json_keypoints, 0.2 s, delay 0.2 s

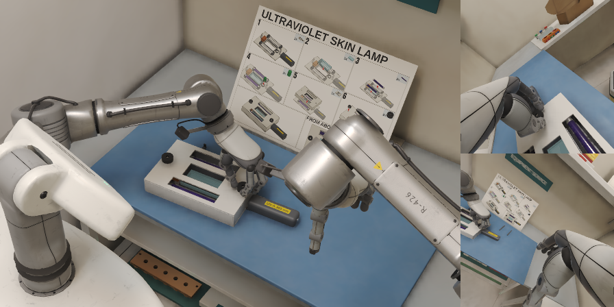R 487 -169 368, 0 0 -100, 100 0 0, 104, tips 9 -10 133, 25 112 135, 7 113 135, -11 113 131. L 691 153 72, 0 -1 -100, -8 100 -1, 17, tips 16 -36 134, 26 -65 134, 4 -73 136, -11 -47 60. Base. Camera -280 -514 1315, 58 42 -70, 60 -80 2
{"right": {"points": [487.5, -169.1, 487.7, 425.5, -169.2, 367.9, 549.2, -169.2, 367.6], "thumb": [8.8, -10.0, 133.1], "index": [24.9, 112.3, 134.9], "middle": [6.5, 112.7, 135.3], "ring": [-11.4, 113.1, 131.3]}, "left": {"points": [690.1, 154.1, 192.2, 689.2, 171.1, 72.0, 692.2, 134.4, 72.4], "thumb": [16.2, -35.9, 133.5], "index": [25.9, -64.8, 134.4], "middle": [4.2, -73.1, 135.8], "ring": [-10.8, -47.1, 60.0]}, "base": [0.0, 0.0, 0.000]}

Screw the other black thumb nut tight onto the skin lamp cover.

{"right": {"points": [487.9, -169.1, 487.6, 425.9, -169.2, 367.6, 549.6, -169.2, 367.5]}, "left": {"points": [690.7, 153.9, 191.9, 689.4, 175.6, 71.7, 692.8, 130.1, 72.1], "thumb": [15.0, -29.9, 133.5], "index": [25.9, -70.7, 134.4], "middle": [4.3, -78.5, 135.9], "ring": [-10.8, -47.2, 60.0]}, "base": [0.0, -0.1, 0.000]}
